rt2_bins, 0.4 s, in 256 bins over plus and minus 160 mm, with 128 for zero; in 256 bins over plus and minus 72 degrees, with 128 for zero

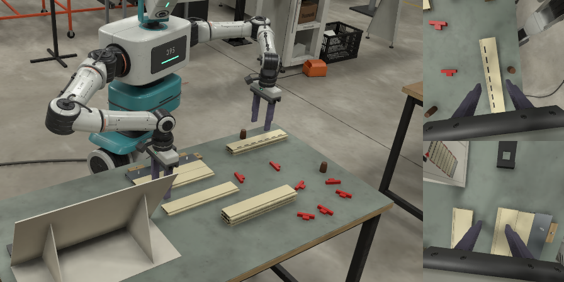R 332 -271 24, 0 1 -100, -93 37 0, 65. L 425 239 98, 0 0 -100, -92 38 0, 68. Base. Camera 1138 -1344 1006, -44 74 -50, 84 54 8

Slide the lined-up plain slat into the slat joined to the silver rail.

0 128 128 139 128 128 128 126 152 107 123 128 128 124 92 128 128 128
